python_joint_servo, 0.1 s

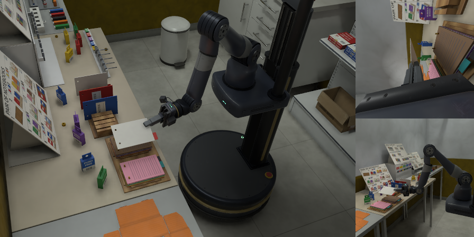R joints -26 56 106 12 -68 69, 601 212 124, 97 25 -8, 0 -30 -95, 1. Torso joints 507. Base. Camera 961 1247 1182, -31 -66 -68, -93 37 7
arm.servo_j([-0.445, 0.977, 1.849, 0.206, -1.186, 1.213])
arm.gripper.move(0.001)
torso.move(0.507)
base.move(0.000, 0.000, 0.000)

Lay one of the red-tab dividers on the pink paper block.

arm.servo_j([-0.558, 1.084, 1.744, 0.315, -1.235, 1.308])
arm.gripper.move(0.000)
